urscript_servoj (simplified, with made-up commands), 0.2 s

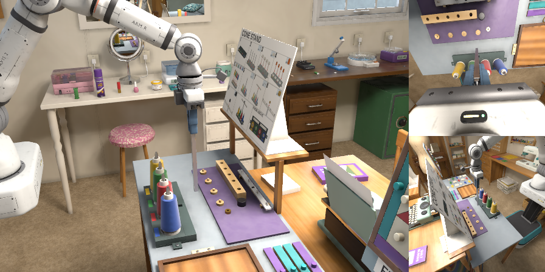R joints 16 31 88 0 60 -13, 619 -161 265, 1 0 -100, -5 -100 0, 11. Torso joints 504. Camera 355 -1150 671, 26 88 -39, 95 -30 -3
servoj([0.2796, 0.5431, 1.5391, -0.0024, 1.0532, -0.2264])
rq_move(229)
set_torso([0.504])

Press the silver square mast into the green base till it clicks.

servoj([0.3017, 0.4791, 1.6928, -0.0041, 0.9707, -0.2468])
rq_move(255)
